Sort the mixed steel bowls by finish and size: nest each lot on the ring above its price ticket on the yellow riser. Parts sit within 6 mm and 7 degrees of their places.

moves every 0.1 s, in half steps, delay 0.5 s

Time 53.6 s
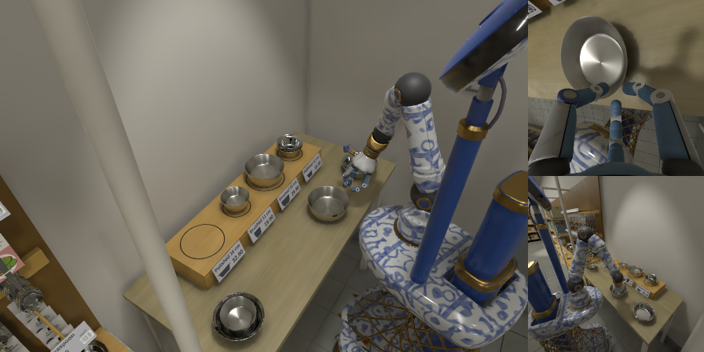C540 R574748524458590487586544528024t500480647i517510646m483510647e597625486

R492540498
R491540496
R491532496
R491524496e476516514
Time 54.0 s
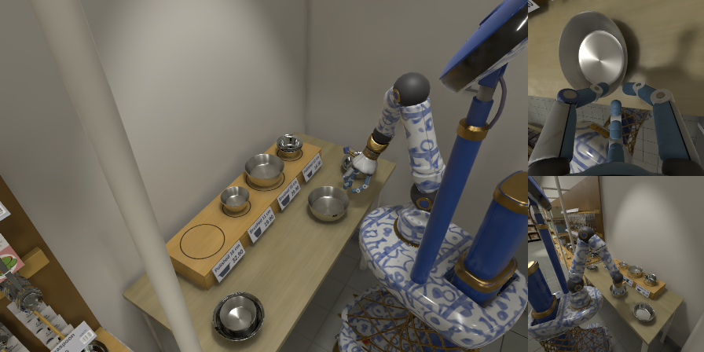C540 R574749524459590486586543528024t500480647i517510646m483510647e596625486

R493512497
hold
hold
hold
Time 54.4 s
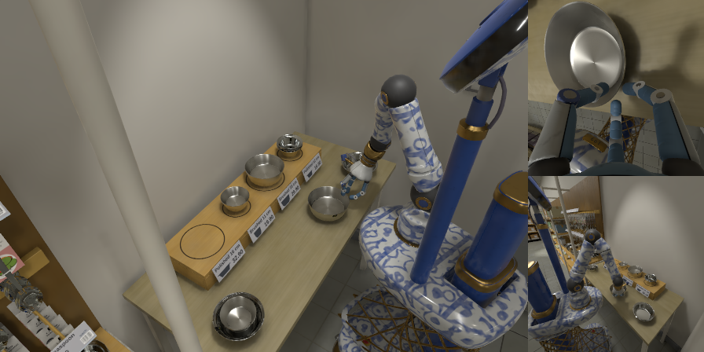C540 R572758523459590486586543528024t500480647i517510646m483510647e590629493

Rt500509500i495497500m505497500
Rt500517494
Rt500518493i495497500
Rt500518491m503498500
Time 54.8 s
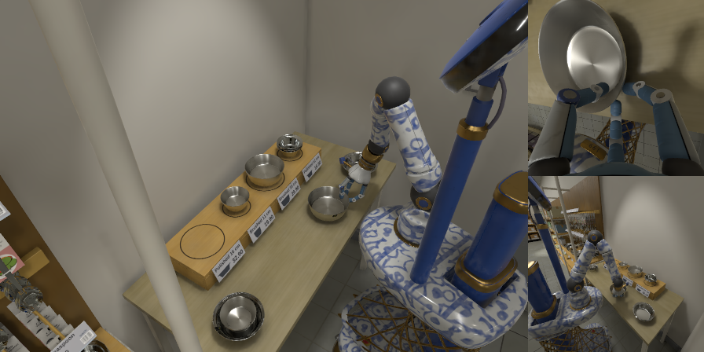C540 R571760523459590486586543528024t500480647i517510646m483510647e587631495

Rt500516492i497498500m504497499
Rt500515492i496496499m505495498
R500500500498500501500i495492498m507491496
Ri495489497m507487495
Ri495486495m508484493
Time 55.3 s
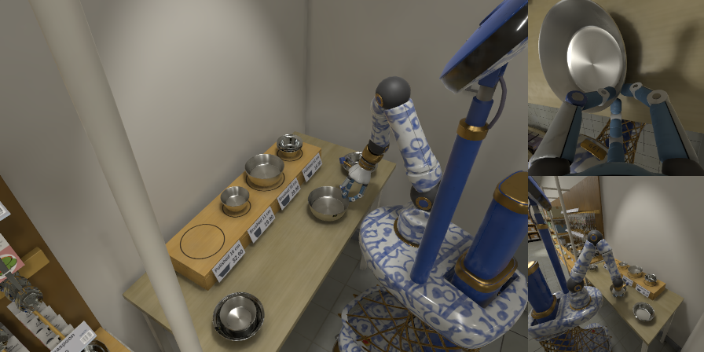C540 R571760523459590487586543528010t500492644i513508647m486508647e587631495

Ri494484494m508483493
hold
R500500500
R500496500
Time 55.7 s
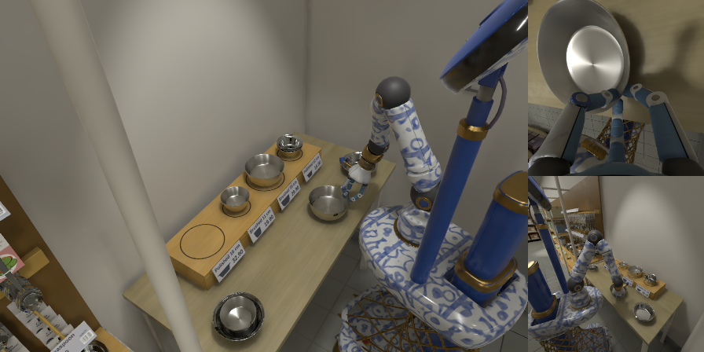C540 R571760523459590486586544528008t500496643i512510648m487511648e587631495

R500474500
R500448500
R500420500
R497398502
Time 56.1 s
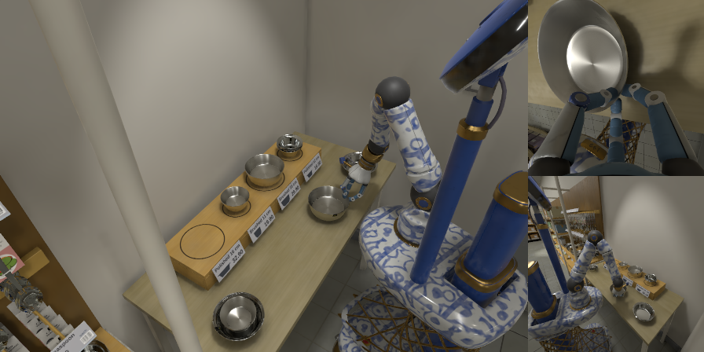C540 R571760523459590486586544527007t500494644i512508648m487508648e587631495

R485392507499504503500
R472396512499508503500
R449410519499510503500
R428426527499516505500
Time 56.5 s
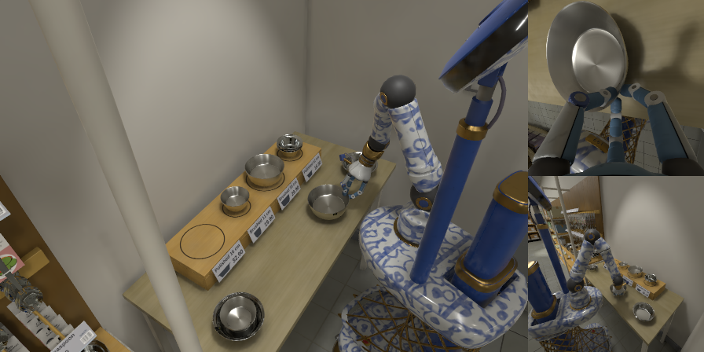C540 R571755523459590486586543528008t500493645i512508648m487508648e591628490

R410452533499520505500
R402472536498522504500
R398482536499522503500
R399482538499522503500
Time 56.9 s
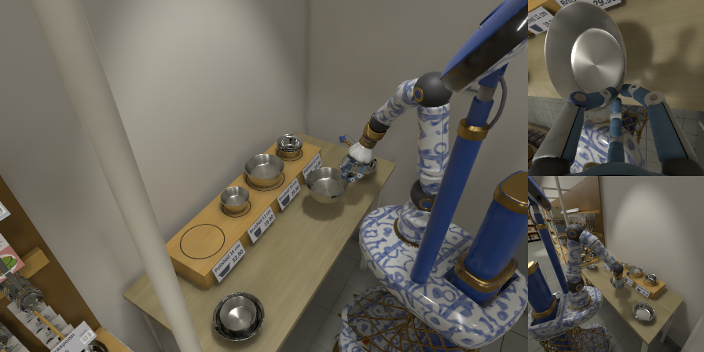C540 R568733524458590487586543525008t500493645i512507648m487507648e609620475

R399482538500524500500e425522508
R397484539501524497500e421526505
R398486536501522497500e421532508
R405488536501522497500e424536509
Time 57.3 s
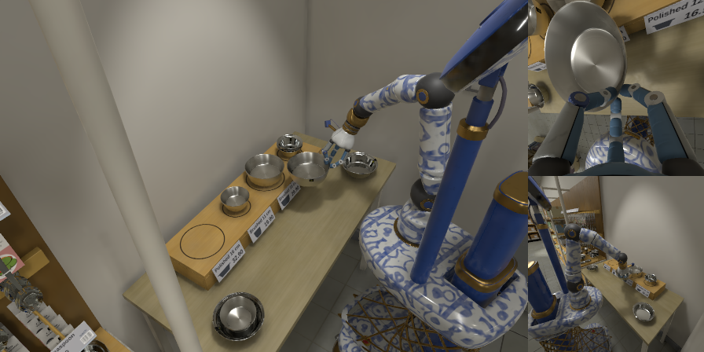C540 R550722532456590493589544513008t500493645i512507648m487507648e606620474

R424498529501518497500e436534511
R445508521501512497500
R472506512
hold
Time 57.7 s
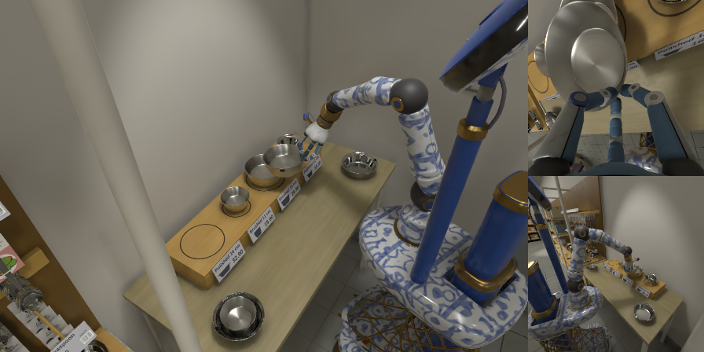C540 R528718540459591500591541498008t500493645i512507648m487507648e590625476

R502500499500502504500
hold
hold
R503514501501500506500
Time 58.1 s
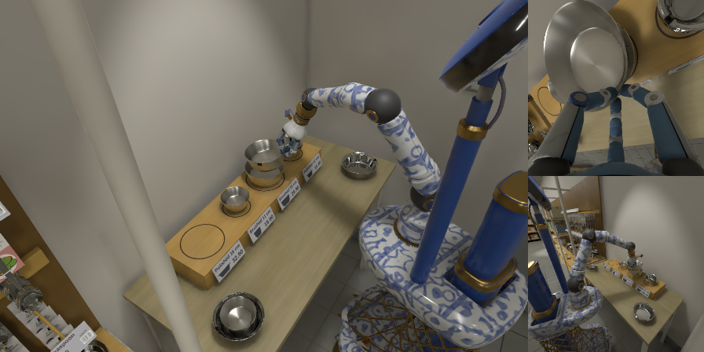C540 R511718547463593505592537486008t500493645i512507648m487507648e575632478

R504532500504500511500
R507546500504500514500
R508552498504500514500
R504546500503500510500
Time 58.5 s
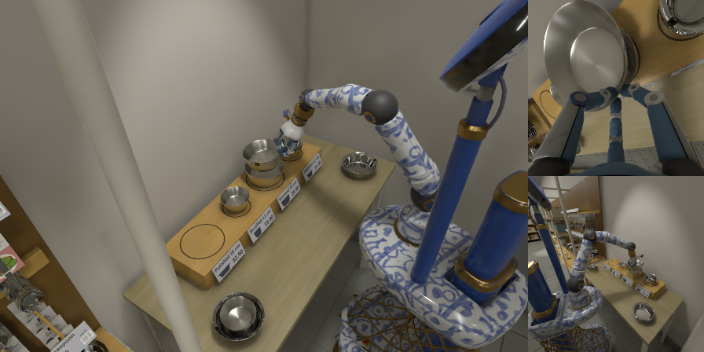C540 R510719547462593506591538484008t500493645i512507648m487507648e574633479

R502532499
R501520497
R502512499
R501506502
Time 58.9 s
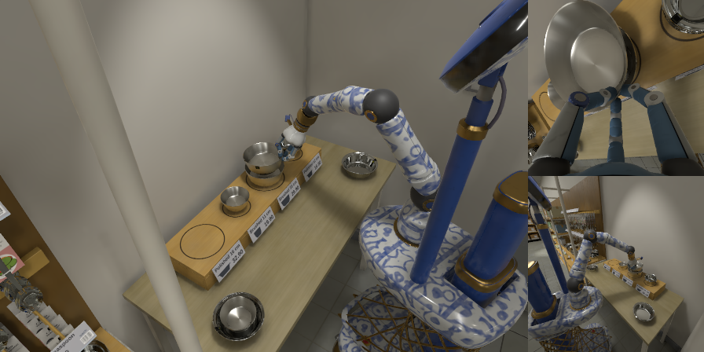C540 R510725547457590507589544485008t500493645i512507648m487507648e575633480

hold
hold
hold
hold
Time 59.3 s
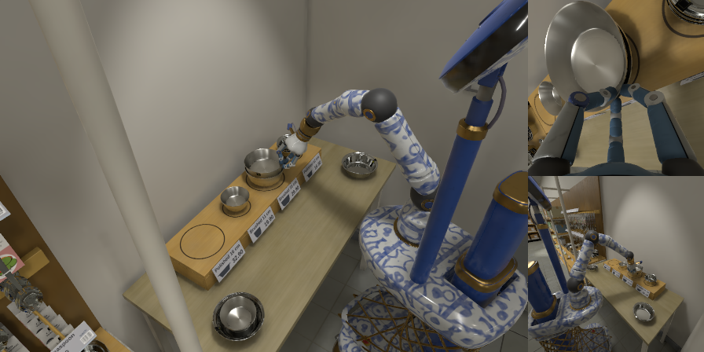C540 R511733547453588508587548486008t500493645i512507648m487507648e575634482

Rt500512493i500500499m501500499
Rt500504498i500500499
Rt500499500i501500500m500499500
Rt500497500m499498500
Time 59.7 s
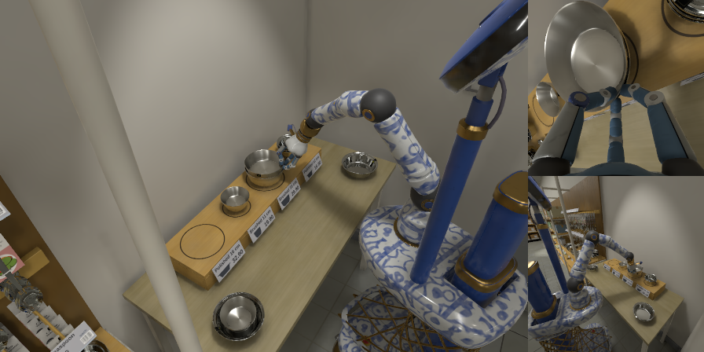C540 R511734547453588508587548486008t500493645i512507648m487507648e574634483

Rt500497500i502499500m498499500
R499498498t500497500i503500500m497500500
Rt500493500i505502499m495502499
R502496499t500491501i506502499m495502499
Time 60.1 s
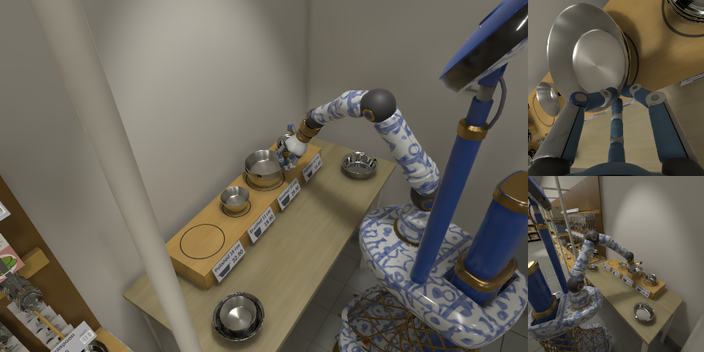C540 R511734547453588508587548486009t500494645i512509647m487510648e574634483

Ri504501499m497501499
Rt500496501i501500500m500500499
hold
hold
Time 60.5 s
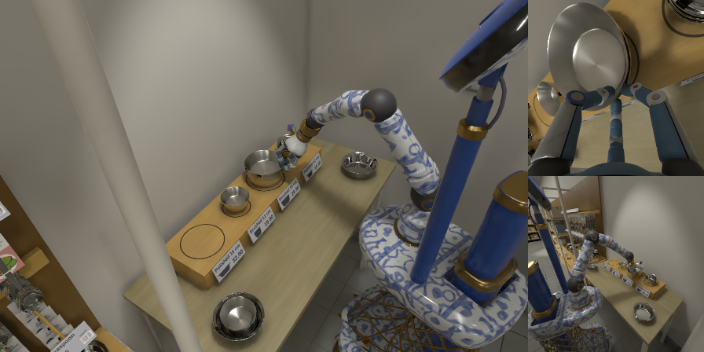C540 R511734547453588509587548486014t500489645i514509647m485509648e575634483

R502492499498500497500t500496500i502501500m498501500
R504480500497500490500
R511464498497502488500
R521456499498504489500
R553468503500508496500
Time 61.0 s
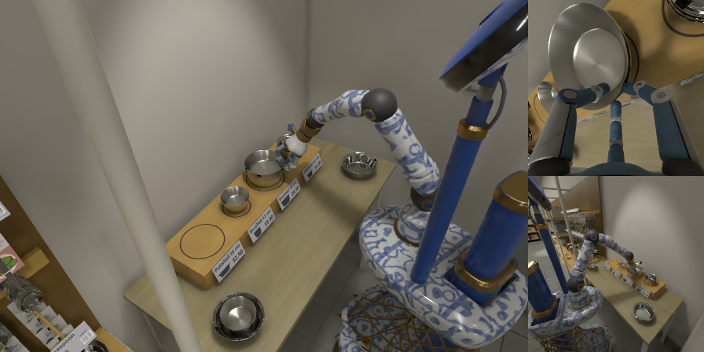C540 R511734547453588509587548486024t500481646i518510647m482510646e575633483

R583488510501514502500
R602508518502520508500
R607524519503522510500
R608530516503522510500
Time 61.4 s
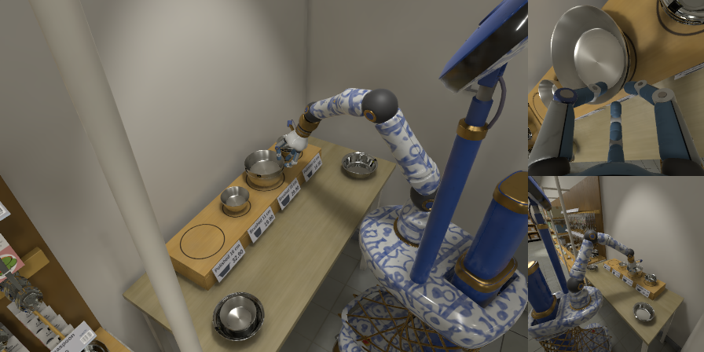C540 R513728546459591507589542484030t500477646i520511647m480511646e575633480

R608532516505522509500
R607532519504522507500
R607532519501522506500
R606532517500522504500
